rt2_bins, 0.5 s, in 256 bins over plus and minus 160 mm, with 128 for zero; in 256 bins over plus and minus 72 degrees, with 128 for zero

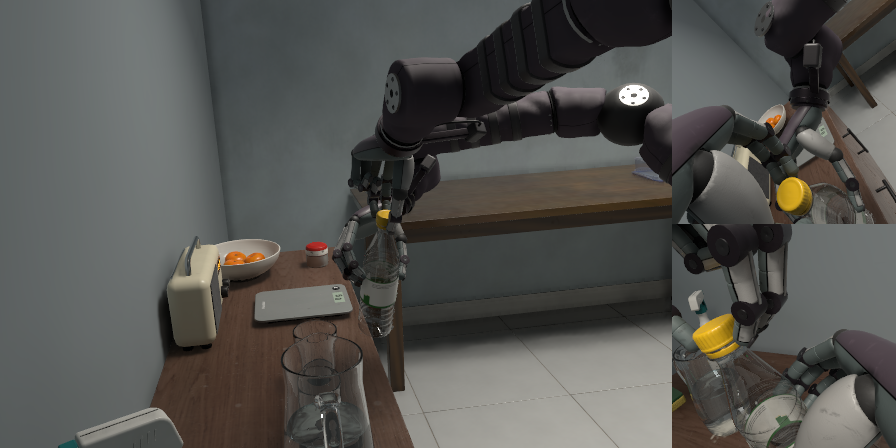R 626 0 1022, -49 53 -69, 64 76 12, 49, tips 17 9 140, 20 73 141, 3 74 141, -13 72 136, -28 68 120. L 601 12 1122, 23 -8 -97, -75 62 -23, 40, tips 15 -14 140, 24 -69 140, 6 -70 141, -9 -32 70, -22 -32 62. Camera 115 723 1358, 61 -74 -27, -78 -62 -6

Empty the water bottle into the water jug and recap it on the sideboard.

0 128 128 128 128 128 128 178 128 128 128 128 128 128 128 128 128 128 128 128 128 128 128 126 126 132 125 128 127 196 128 122 128 128 133 128 128 135 128 128 128 128 128 128 128
